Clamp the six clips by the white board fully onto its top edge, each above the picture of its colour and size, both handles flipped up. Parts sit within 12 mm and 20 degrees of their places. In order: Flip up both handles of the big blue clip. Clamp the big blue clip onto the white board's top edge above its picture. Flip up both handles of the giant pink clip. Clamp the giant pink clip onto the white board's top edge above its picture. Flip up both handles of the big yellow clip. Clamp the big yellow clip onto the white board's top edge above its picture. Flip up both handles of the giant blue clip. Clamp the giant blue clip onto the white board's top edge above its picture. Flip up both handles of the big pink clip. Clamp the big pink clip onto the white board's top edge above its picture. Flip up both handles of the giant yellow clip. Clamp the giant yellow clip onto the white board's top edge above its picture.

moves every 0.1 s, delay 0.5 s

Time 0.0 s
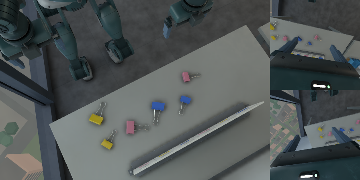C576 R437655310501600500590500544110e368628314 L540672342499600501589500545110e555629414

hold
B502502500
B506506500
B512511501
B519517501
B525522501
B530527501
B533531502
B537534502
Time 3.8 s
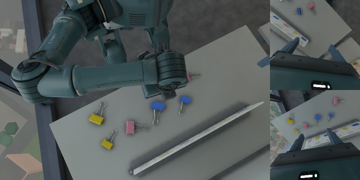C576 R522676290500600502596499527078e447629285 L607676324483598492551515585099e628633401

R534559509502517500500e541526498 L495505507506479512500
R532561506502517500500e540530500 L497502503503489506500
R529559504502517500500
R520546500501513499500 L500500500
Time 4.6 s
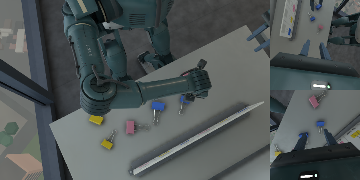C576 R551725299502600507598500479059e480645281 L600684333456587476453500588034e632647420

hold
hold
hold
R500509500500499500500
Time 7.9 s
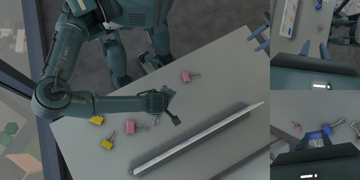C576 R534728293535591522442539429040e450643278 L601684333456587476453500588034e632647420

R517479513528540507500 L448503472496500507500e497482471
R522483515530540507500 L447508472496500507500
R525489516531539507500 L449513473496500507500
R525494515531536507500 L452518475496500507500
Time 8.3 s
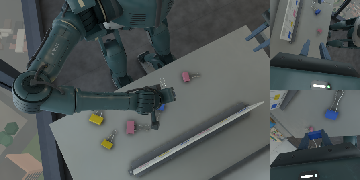C576 R533716296546585526413549493040e439640281 L595681331450583474453500588034e632647419

R521498511525529506500 L464518481497500506500
R513500506518520505500 L478514488498500504500
R506500503509510502500 L490508495
hold
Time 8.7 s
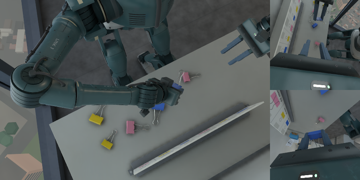C576 R540707301556577531426530560040e441634284 L574682319443576470454500589034e631640407

hold
R500500500
L499501499
L490508496e497495491
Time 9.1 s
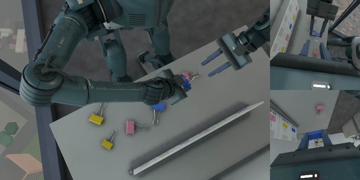C576 R548706305562571533453501588040e448630284 L561689312438571468454499589034e631639396

L482514494e494493483
L482513494
L489509496
L495504499
hold
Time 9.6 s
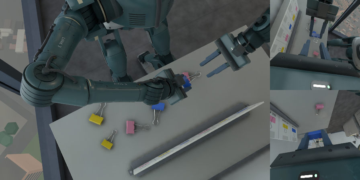C576 R548706306563571533453500589040e448631284 L560689312437571468454500589034e630640395

hold
L500500500499500500484
hold
hold
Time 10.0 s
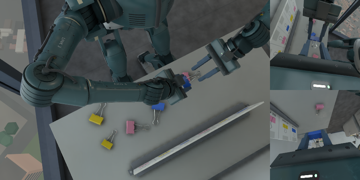C576 R548706306563571533453500588040e448631284 L554694310438571468454500589034e628638389

hold
L499499500501500500497
L497497498
L492494496
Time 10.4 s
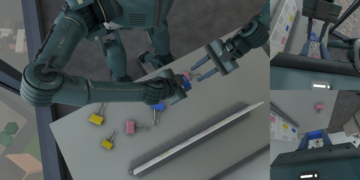C576 R548706306563571533453500588040e448631284 L554694310437571467454500589030e628638388

L484491492
L477492489
L476498488
L478503489
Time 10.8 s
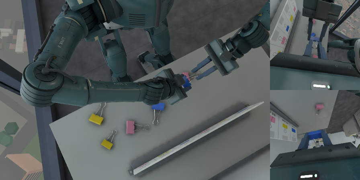C576 R548706306563571533453500588040e448631284 L554694310438571467454500589019e628638388

L486504494
hold
hold
L500500501500500500496
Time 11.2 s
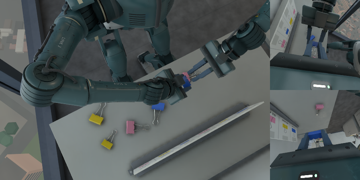C576 R548707306562571533453500588040e448631284 L548691307438571467454500589018e625634383

L500501501500500500508
L500501501500500500521
hold
hold
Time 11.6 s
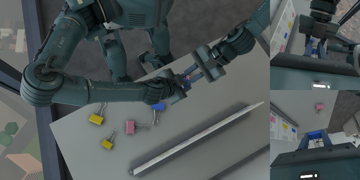C576 R548706306563571533453501588040e448631284 L542692304438571467454500589018e622632377

hold
L502499500499501500500
L508495504495505498500
L515492508489512494500
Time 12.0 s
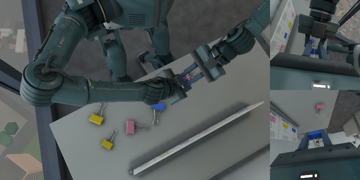C576 R548706306563571533453501588040e448631284 L542692304438571467454500589027e622632377

L515493509478525488500e513514516
L512496506469537483500e513520510
R500500500 L507499504464542481500e511522505
L505501502463543480500e510522503
